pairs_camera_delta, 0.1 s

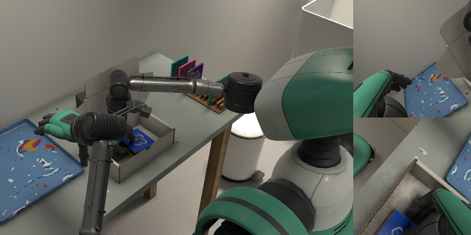R -142 79 1209, 30 39 87, -59 79 -15, 11, tips 15 33 125, 22 60 126, 3 59 125, -12 59 123, -28 56 109. L -250 62 942, -28 62 74, 70 66 -29, 96, tips 15 12 123, 21 -106 124, 4 -106 125, -13 -107 122, -28 -104 102. Base. Camera 1732, 8 -77 -63

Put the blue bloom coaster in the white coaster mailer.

R: position x=-5 y=+11 z=+3 rotation rx=+0.0 ry=-0.2 rz=+0.1 grip=+7 thumb thumb_x=+0 thumb_y=-3 thumb_z=-1 index index_x=-1 index_y=+4 index_z=-1 middle middle_x=+1 middle_y=+4 middle_z=-1 ring ring_x=+0 ring_y=+6 ring_z=-1 little little_x=+0 little_y=+8 little_z=+0 | L: position x=+0 y=+0 z=+0 | base forward=+0 left=+0 turn_left=+0.0
